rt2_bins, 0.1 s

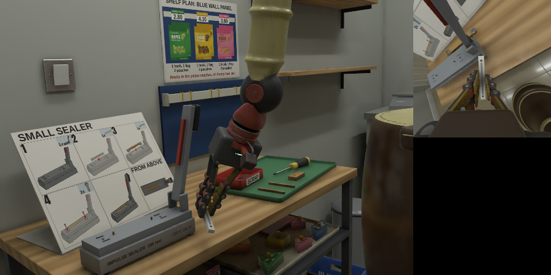R 415 307 92, 37 29 -88, -9 -93 -35, 13. Camera -318 636 380, 90 -41 -17, -42 -90 -5

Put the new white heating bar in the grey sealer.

0 127 138 129 130 137 116 241
